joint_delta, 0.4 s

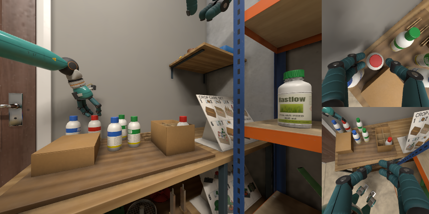R joints 125 44 -39 119 90 -100 154, 384 42 373, 47 42 -78, 66 -75 0, 15, tips 0 -16 145, 12 16 147, -12 16 147. L joints 89 106 -70 84 -77 57 -83, 565 574 163, 50 3 -86, 9 -100 2, 46, tips 0 32 146, 12 -31 147, -12 -31 146. Torso joints 414. Base. Head 23 0. Camera 183 35 197, 92 39 0, 39 -92 0

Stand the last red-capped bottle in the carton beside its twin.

R500500500500500500500501t500500500i500500500m500500500 L481498492507500471502501t500500500i500500500m500500500 B500500500
